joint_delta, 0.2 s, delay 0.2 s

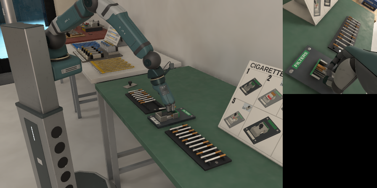R joints 80 53 85 25 45, 203 -600 54, 38 25 -89, -42 -81 -41, 0, tips 18 37 106, 19 53 108, 6 44 68. Torso joints 744. Base. Camera -686 -1253 590, 68 62 -38, 66 -75 -6

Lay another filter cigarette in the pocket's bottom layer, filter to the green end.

R507523473501488500t500502499i500499499m500500500
